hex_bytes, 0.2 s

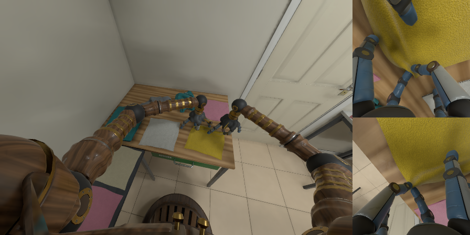R 371 764 510, 0 100 1, -6 -1 100, 1, tips 0 -9 180, 122 0 175, 0 11 179, -115 0 177. L 158 791 581, 0 100 1, 6 1 -100, 2, tips 0 12 175, 117 0 177, 0 -10 174, -116 0 177. Base. Head 11 49. Camera 1592, 0 76 65, 100 0 0

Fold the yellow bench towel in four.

8227B875A7937D77FFFFF8008008008008008008008008008008008007DC84775387182D801FFF800800800800800800800800800800800800800800800800800
